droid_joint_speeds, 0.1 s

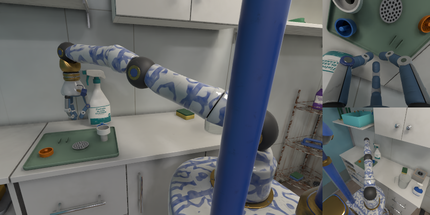R joints -43 65 7 23 -7 92 -44, 515 454 94, 0 0 -100, 0 100 0, 15, tips 0 -16 147, 14 7 146, -14 8 146. Torso joints 448. Base. Camera -247 339 368, 90 -30 -32, -31 -95 3

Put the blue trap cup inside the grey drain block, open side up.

[0.09, -0.37, 0.00, 0.75, 0.02, -0.38, 0.13, 0.89, 0.000, 0.000, 0.000, 0.000, 0.000, 0.000, 0.000, 0.000, 0.000, 0.002, 0.000, 0.000, 0.00]
